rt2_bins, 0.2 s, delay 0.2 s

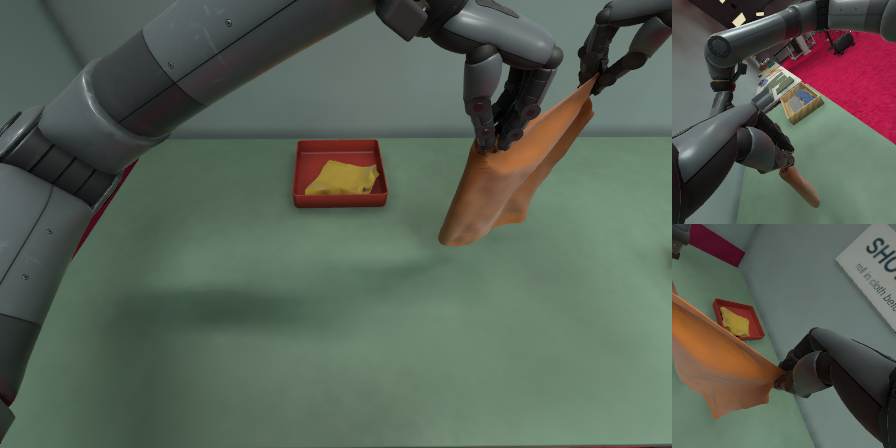R 561 -357 341, 15 -4 -99, 78 62 9, 0, tips 16 40 124, 24 51 125, 6 49 126, -13 48 121. L 418 -170 348, -2 -22 -98, -1 98 -22, 0, tips 16 -39 125, 24 -52 125, 6 -50 126, -13 -48 121. Base. Head 0 49. Camera 128 0 534, 66 0 -75, 0 -100 0

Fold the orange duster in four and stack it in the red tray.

0 126 115 125 124 123 135 255 128 128 128 128 128 128 128 128 128 128 128 128 119 110 124 130 128 134 255 128 128 128 128 128 128 128 128 128 128 128 128 128 128 128 128 128
